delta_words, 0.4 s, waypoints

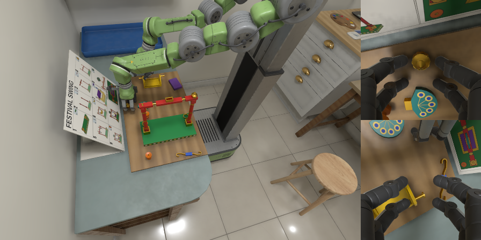R -157 694 732, -29 94 -18, -95 -28 12, 34, tips 18 -25 146, 18 25 147, -18 25 146, -18 -25 146. L -203 786 594, 1 100 0, -3 0 100, 36, tips 18 26 147, 18 -26 147, -18 -26 146, -18 26 146. Base. Camera 813, 6 84 54, 100 -8 0

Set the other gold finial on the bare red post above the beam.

R right 0 close 1t500499500i500500499m500500500r500501500 L down 4 tipaway 0 close 1t500499500i500501500m500501500r500499500 B500500500
